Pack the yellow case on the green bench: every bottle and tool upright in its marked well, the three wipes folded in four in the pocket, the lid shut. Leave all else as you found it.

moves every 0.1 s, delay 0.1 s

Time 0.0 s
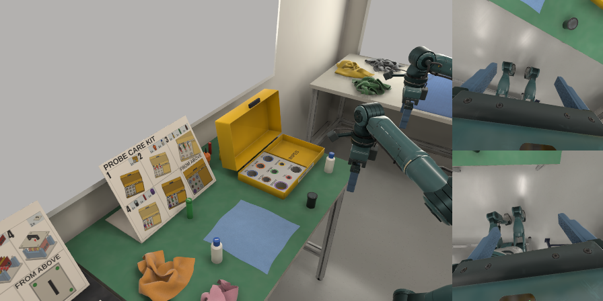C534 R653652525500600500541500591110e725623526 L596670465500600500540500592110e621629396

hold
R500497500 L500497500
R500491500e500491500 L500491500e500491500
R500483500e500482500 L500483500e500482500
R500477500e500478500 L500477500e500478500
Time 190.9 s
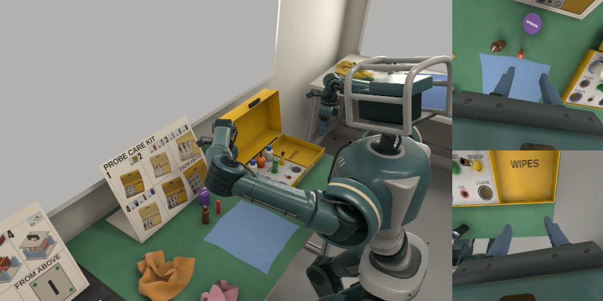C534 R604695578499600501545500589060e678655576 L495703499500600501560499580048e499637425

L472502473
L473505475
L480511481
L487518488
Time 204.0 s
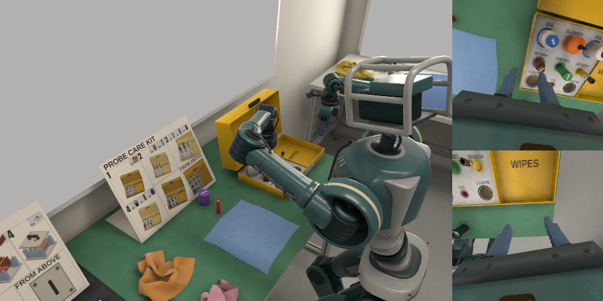C534 R604695578499600501545500589060e678655576 L533706531499600500560500580039e513638459

L471497475
L471497475
L471497475
L471497475
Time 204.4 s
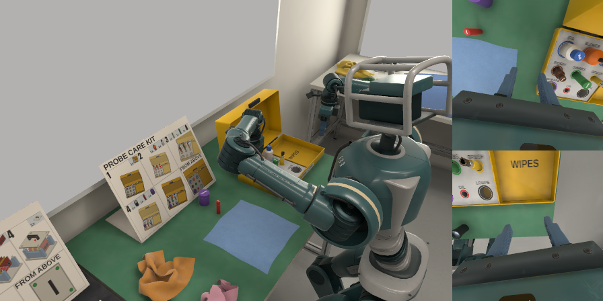C534 R604695578499600501545500589060e678655576 L520705520500600500560500580039e505638446

L471496475e490497472
L471496475e492496473
L471497475
L472498475500500500497
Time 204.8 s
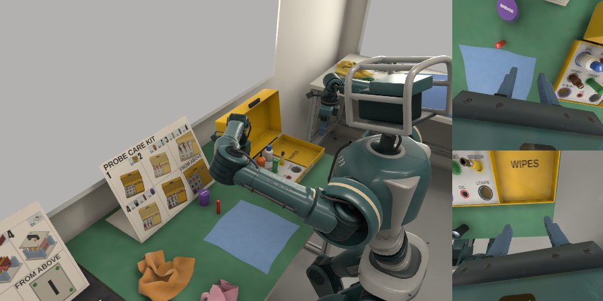C534 R604695578499600501545500589060e678655576 L507703509500600500560500580039e501637434

L473503476
L476509479
L484516486
L492520494
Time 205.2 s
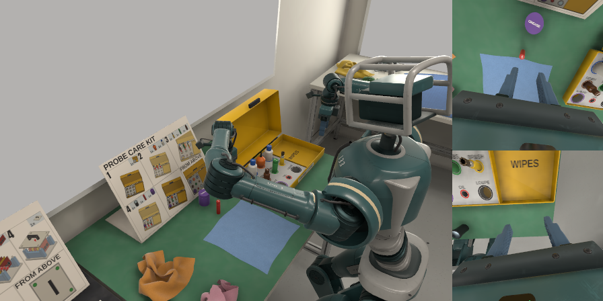C534 R604695578499600501545500589060e678655576 L496706499500600500560500580036e498640425

L497521498
L499521499
L500518500
L500515501
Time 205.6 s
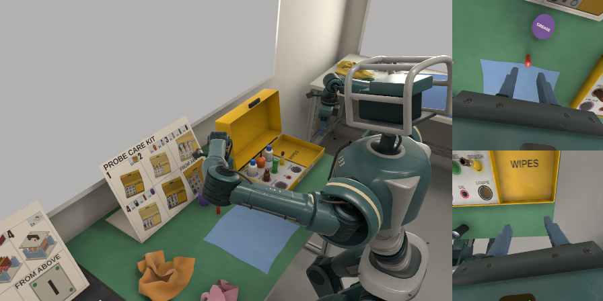C534 R604695578499600501545500589060e678655576 L495715498500600500560500580036e497644425

L500509501e500502503
L500505500e501497502
L500502500e500500500
L500501500e500500500
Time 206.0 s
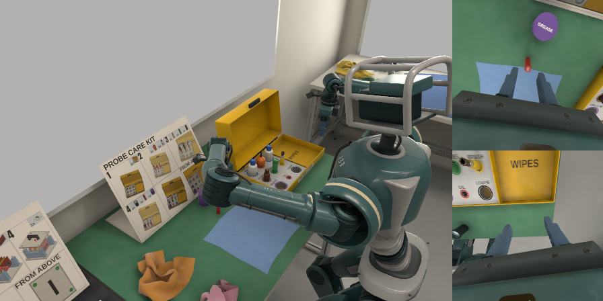C534 R604695578499600501545500589060e678655576 L495719498500600500560500580036e497645426

hold
hold
hold
L500502500
L500505500
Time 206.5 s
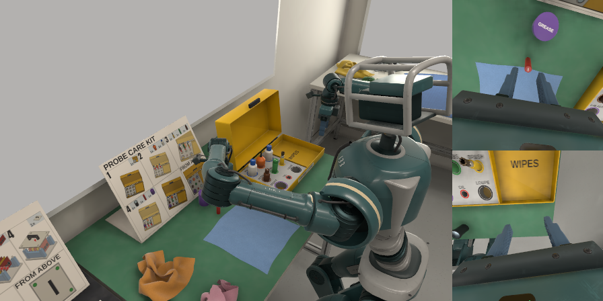C534 R604695578499600501545500589060e678655576 L495719498500600500560500580036e497645426

L500507500500499500500
L500509500
L500511500500500500497
L499512500
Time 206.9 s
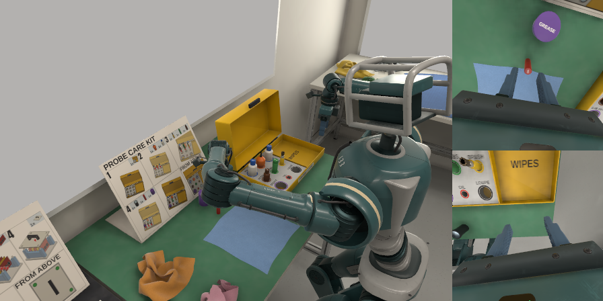C534 R604695578499600501545500589060e678655576 L495722498500600500559500581036e497647427

L499512501500500500497
L500510501
L501507500
L500505500
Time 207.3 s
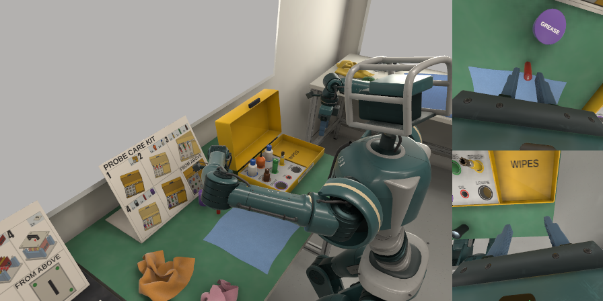C534 R604695578499600501545500589060e678655576 L495727499500600500559500581031e497649428

L500503500
hold
hold
L500500500500500500497
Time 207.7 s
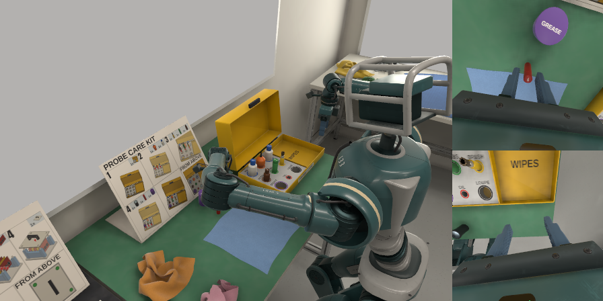C534 R604695578499600501545500589060e678655576 L495728499500600500559500581031e497649428

hold
L500500500500500500497
hold
L500500500500500500497
